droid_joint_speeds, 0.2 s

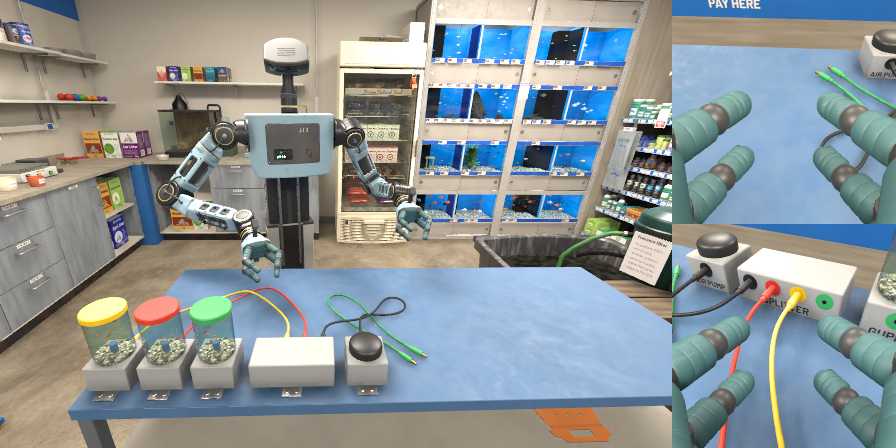R joints 3 47 -44 119 147 41 -15, 505 -164 987, 93 19 -32, 20 -98 -1, 36, tips 19 -26 131, 19 26 131, -19 26 131, -19 -27 131. L joints -26 28 13 125 42 -30 79, 496 301 1046, 93 -19 -32, -21 -98 -1, 36, tips 19 26 131, 19 -26 131, -19 -26 131, -19 26 131. Torso joints 821. Base. Camera 1275 -215 1411, -89 29 -35, 30 95 1

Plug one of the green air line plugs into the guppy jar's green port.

[-0.01, 0.01, 0.01, 0.00, -0.01, -0.01, 0.02, 0.68, 0.000, 0.000, 0.000, 0.000, 0.000, 0.000, 0.000, 0.000, 0.000, 0.000, 0.000, 0.000, 0.00, -0.02, 0.00, 0.02, -0.03, -0.02, 0.01, 0.68, 0.000, 0.000, 0.000, 0.000, 0.000, 0.000, 0.000, 0.000, 0.000, 0.000, 0.000, 0.000, 0.000, 0.059, 0.202, 0.01]
